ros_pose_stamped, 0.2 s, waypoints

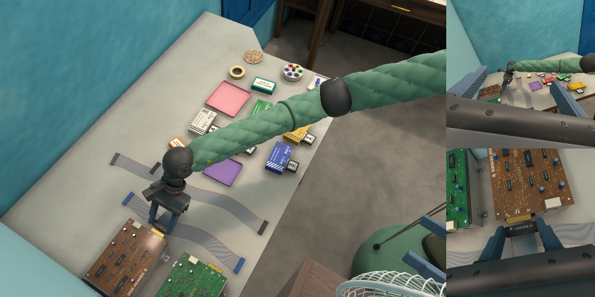R 992 -412 62, 48 38 -79, 61 -79 0, 54. L 570 -72 427, 45 -89 -7, -82 -38 -43, 110. Camera 940 -35 997, -19 -50 -85, -93 37 -1
right_pose: {position: {x: 0.9922, y: -0.4122, z: 0.0616}, orientation: {x: -0.896, y: -0.306, z: -0.305, w: 0.105}}
right_gripper: {position: 0.0543}
left_pose: {position: {x: 0.5698, y: -0.0724, z: 0.4271}, orientation: {x: 0.523, y: -0.512, z: 0.644, w: 0.223}}
left_gripper: {position: 0.1100}

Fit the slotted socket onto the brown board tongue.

right_pose: {position: {x: 0.9928, y: -0.4108, z: 0.0614}, orientation: {x: -0.896, y: -0.306, z: -0.305, w: 0.105}}
right_gripper: {position: 0.0441}
left_pose: {position: {x: 0.5698, y: -0.0723, z: 0.4271}, orientation: {x: 0.523, y: -0.512, z: 0.644, w: 0.223}}
